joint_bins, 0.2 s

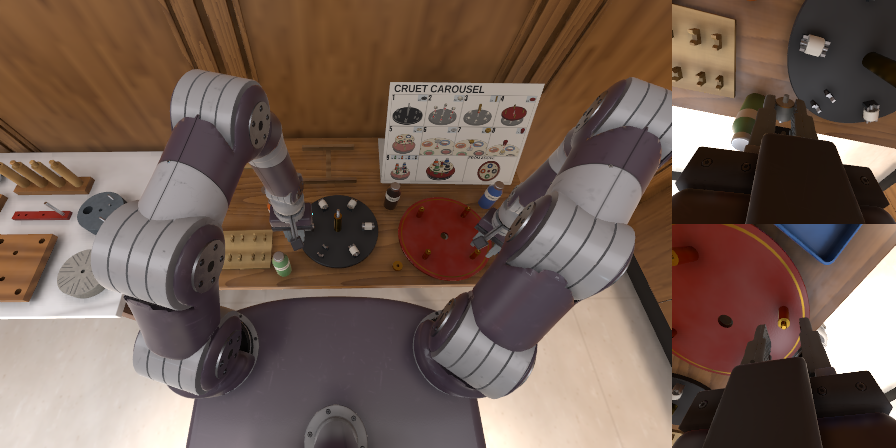R joints 36 41 20 110 -2 9 12, 338 -389 87, 0 -1 -100, -71 -70 0, 36. L joints -16 25 41 102 -2 12 21, 364 104 100, -1 1 -100, 6 -100 -1, 21. Torso joints 782. Base. Head 0 62. Camera 6 -1 839, 47 0 -88, 0 -100 0

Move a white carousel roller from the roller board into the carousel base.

128 128 128 128 128 128 129 97 103 140 129 118 124 125 91 47 128 128 128 128 128 128
